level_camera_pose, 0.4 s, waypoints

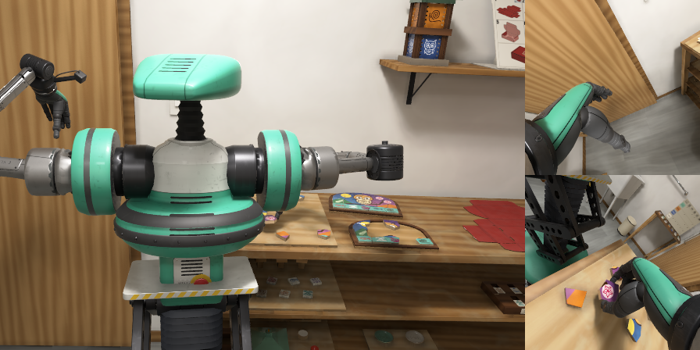R 50 616 1334, -2 100 0, -91 -2 -41, 26, tips 15 17 125, 15 72 126, 6 44 70, -9 40 62, -21 40 56. L -580 353 1312, 0 100 1, 16 1 -99, 96, tips 15 12 123, 21 -106 124, 4 -106 125, -13 -107 122, -28 -104 102. Base. Camera 681, 2 33 94, 100 -5 0
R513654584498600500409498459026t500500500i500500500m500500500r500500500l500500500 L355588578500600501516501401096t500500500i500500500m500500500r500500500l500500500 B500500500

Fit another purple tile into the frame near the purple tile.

R541653586499600501400499497011t501509499i501491498m500500496r500500496l500501497 L355588578500600500516500401096
